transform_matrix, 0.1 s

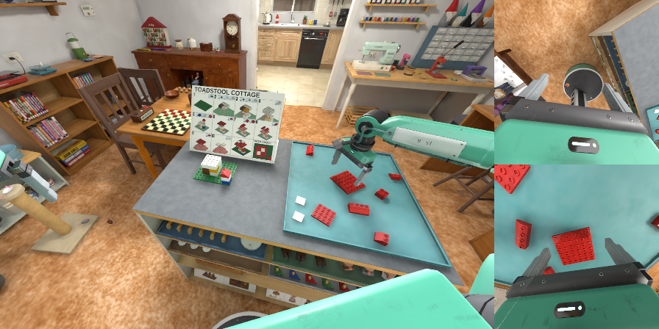R 524 -493 69, 0 1 -100, 99 14 0, 110. L 416 378 265, -1 0 -100, 39 -92 0, 110. Base. Camera 135 -19 559, 71 -16 -68, -22 -98 0
right matrix: -0.144 0.990 0.003 0.524 0.990 0.144 0.007 -0.493 0.007 0.004 -1.000 0.069; gripper: 0.110
left matrix: 0.921 0.388 -0.006 0.416 0.388 -0.921 0.002 0.378 -0.004 -0.004 -1.000 0.265; gripper: 0.110
base: 0.000 0.000 0.000

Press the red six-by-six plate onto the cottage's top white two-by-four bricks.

right matrix: -0.195 0.981 0.000 0.519 0.981 0.195 -0.001 -0.517 -0.001 0.000 -1.000 0.066
left matrix: 0.921 0.389 -0.006 0.416 0.389 -0.921 0.002 0.378 -0.005 -0.004 -1.000 0.265
